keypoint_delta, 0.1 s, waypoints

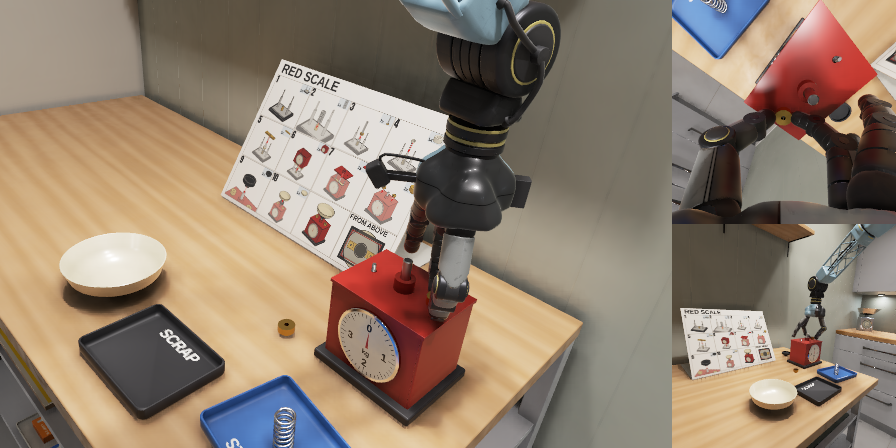R 154 360 508, 0 100 0, 12 1 99, 19, tips 0 -23 175, 30 103 172, 0 19 177, -30 103 172. Camera 514, 5 49 87, 100 -9 0

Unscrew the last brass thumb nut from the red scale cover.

R501499499501501496495501506t500499500i500505496m500501500r500505496
